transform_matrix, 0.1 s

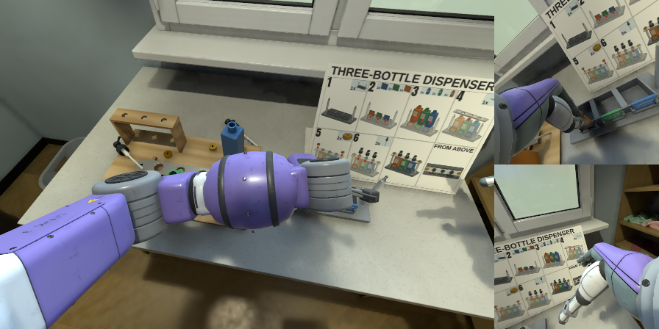R 411 -436 243, 44 45 -78, 71 -70 0, 96, tips 15 -12 123, 21 106 124, 4 106 125, -13 107 122. L 431 -111 93, 1 2 -100, -100 -3 -1, 0, tips 16 -37 124, 18 -50 125, 7 -45 63, -10 -43 56. Base. Head 3 54. Camera 147 4 574, 58 3 -81, 5 -100 0
right matrix: 0.548 0.711 0.441 0.411 0.551 -0.703 0.450 -0.436 0.630 -0.004 -0.777 0.243; gripper: 0.096; thumb: 0.015 -0.012 0.123; index: 0.021 0.106 0.124; middle: 0.004 0.106 0.125; ring: -0.013 0.107 0.122
left matrix: 0.027 -1.000 0.011 0.431 -0.999 -0.027 0.022 -0.111 -0.022 -0.012 -1.000 0.093; gripper: 0.000; thumb: 0.016 -0.037 0.124; index: 0.018 -0.050 0.125; middle: 0.007 -0.045 0.063; ring: -0.010 -0.043 0.056
base: 0.000 0.000 0.000
head: 0.051 0.948

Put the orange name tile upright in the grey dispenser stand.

left matrix: 0.027 -1.000 0.011 0.432 -0.999 -0.027 0.023 -0.111 -0.022 -0.012 -1.000 0.087; thumb: 0.020 -0.053 0.118; index: 0.018 -0.042 0.121; ring: -0.010 -0.044 0.056
head: 0.049 0.946
